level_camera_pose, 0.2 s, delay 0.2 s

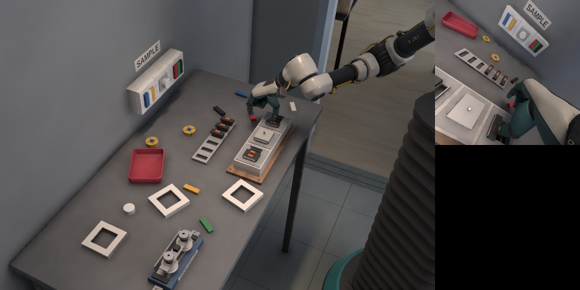R 141 969 1179, 1 100 -2, -89 1 46, 39, tips 15 10 124, 15 83 126, 6 44 74, -10 40 66, -21 39 59. Base. Camera 1042, 0 68 73, 100 0 0
R535742545501600498411501546039t500500500i500500500m500500500r500500500l500500500 B500500500

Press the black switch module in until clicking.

R536744545500600500411500546053t501488501i500511500
